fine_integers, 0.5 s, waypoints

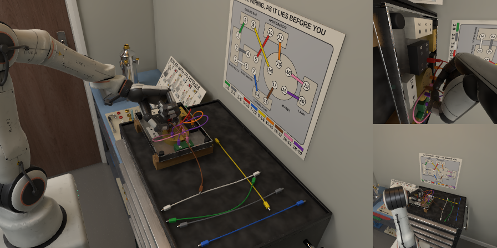R 537 120 94, 20 -77 -60, 97 25 0, 0, tips 24 56 153, 26 77 156, 9 62 101, -14 57 90, -30 56 81. Base. Camera 238 -651 740, 34 72 -60, 91 -42 0
53667,12013,9377,14174,18302,-7058,0,2439,5565,15337,2633,7744,15579,910,6218,10145,-1431,5703,8978,-2993,5599,8086,0,0,0

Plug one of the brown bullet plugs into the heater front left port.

53569,12278,7977,14187,18322,-7061,0,2500,5764,15330,2633,7444,15479,918,6227,9713,-1431,5803,8578,-3011,5713,7885,13,-25,3
